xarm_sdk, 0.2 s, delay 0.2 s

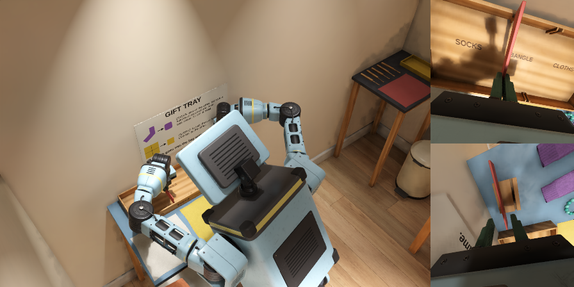R 558 -343 124, 7 -2 -100, -94 33 -8, 36. L 586 41 82, 7 -2 -100, -23 -97 0, 4. Base. Camera -383 715 1623, 47 -50 -73, -75 -66 -3
right.set_servo_cartesian([557.7, -342.9, 123.9, -175.7, 0.2, -109.4])
right.set_gripper_position(275)
left.set_servo_cartesian([586.3, 41.4, 81.9, 179.9, -4.2, -13.5])
left.set_gripper_position(30)
base.move(0.0, 0.0, 0.0)

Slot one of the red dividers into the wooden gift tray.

right.set_servo_cartesian([557.4, -342.9, 124.3, -175.7, 0.2, -109.4])
left.set_servo_cartesian([586.0, 41.6, 73.4, 179.9, -2.8, -13.5])
left.set_gripper_position(3)
base.move(-0.1, -0.1, 0.0)
